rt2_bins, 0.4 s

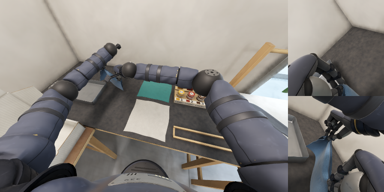R 608 215 1024, 25 20 -95, 74 59 32, 0, tips 15 38 126, 23 44 123, 8 52 126, -10 43 56, -22 42 51. L 715 369 1024, 8 21 -97, -36 -91 -22, 0, tips 15 -40 123, 24 -55 125, 6 -55 125, -10 -43 56, -22 -42 51. Base. Head 5 50. Camera 128 6 1436, 64 6 -77, 9 -100 0

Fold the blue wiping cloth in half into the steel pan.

0 129 128 128 128 128 129 255 128 128 128 128 128 128 128 128 128 128 128 128 128 128 128 130 128 128 128 128 130 255 128 128 128 128 128 128 128 128 128 128 128 128 128 128 128 128 128 128 128 128
